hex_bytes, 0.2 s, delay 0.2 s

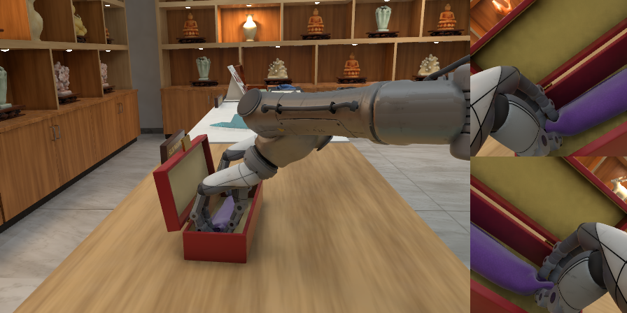R -5 323 917, -12 99 2, -98 -12 16, 17, tips 16 34 134, 25 67 135, 7 68 135, -11 68 132. L -39 323 702, -12 99 2, 98 12 -16, 16, tips 16 -34 134, 25 -67 135, 6 -65 135, -11 -68 132. Base. Camera 1165, -1 25 97, 100 3 0

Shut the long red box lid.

80680A6D3800800800D148008008008008008008008008008008008007CD8236C1800800800D10800800800800800800800800800800800800800800800
